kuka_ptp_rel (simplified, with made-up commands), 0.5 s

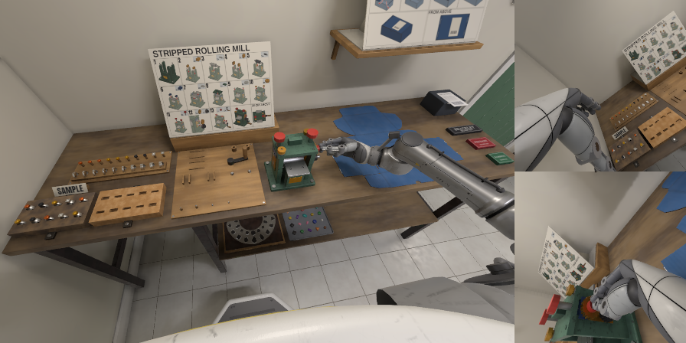R joints 8 64 -16 102 136 -37 30, 571 -309 118, -1 100 0, 94 1 -34, 0, tips 18 47 133, 26 55 136, 7 53 133, -11 46 61. L joints 0 89 47 122 95 -98 32, 435 515 446, 0 0 -100, -100 0 0, 104, tips 9 10 133, 25 -112 135, 6 -113 135, -11 -113 131. Torso joints 715. Base. Head -9 51. Camera 128 -13 600, 61 -10 -78, -16 -99 0

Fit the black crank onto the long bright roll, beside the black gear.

R: PTP_REL {A1 -0.89, A2 5.54, A3 5.85, A4 0.66, A5 3.55, A6 -3.49, A7 3.45}
R: GRIP(34.7)
R: SET_thumb({thumb_x -4.4, thumb_y -35.7, thumb_z 6.2})
R: SET_index({index_x 2.5, index_y 28.9, index_z 3.6})
R: SET_middle({middle_x 0.6, middle_y 25.9, middle_z 3.9})
R: SET_ring({ring_x 0.0, ring_y -2.5, ring_z 10.5})
L: PTP_REL {A1 -0.04, A2 -0.07, A3 -0.01, A4 0.07, A5 -0.06, A6 0.01, A7 0.01}
